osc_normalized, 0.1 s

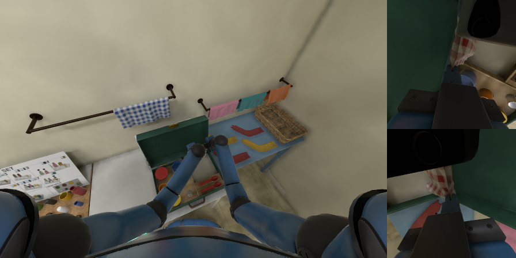R 631 -87 200, 44 27 -86, 77 39 51, 2. L 575 21 209, 47 19 -86, -77 -39 -50, 2. Base. Head 0 50. Camera 151 0 982, 62 0 -78, 0 -100 0

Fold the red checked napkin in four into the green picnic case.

[0.028, 0.017, -0.063, 0.013, -0.007, 0.034, 0.99, 0.016, 0.004, -0.056, 0.011, -0.024, 0.028, 1.00, 0.000, 0.000, 0.000, 0.000, 0.000]
